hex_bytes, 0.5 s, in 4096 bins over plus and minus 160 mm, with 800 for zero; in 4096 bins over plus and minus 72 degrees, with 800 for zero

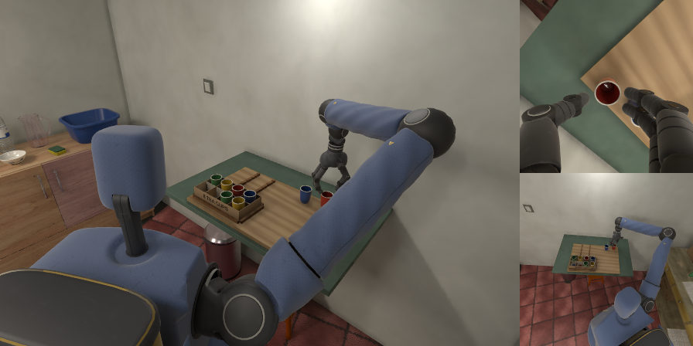R 308 677 1078, -1 100 0, -100 -1 -9, 57, tips 0 -40 177, 15 39 178, -15 39 178. Camera 803, 1 49 87, 100 -2 0

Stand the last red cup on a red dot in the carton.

7FE7F381C8008008009EE800800800800800800800800800
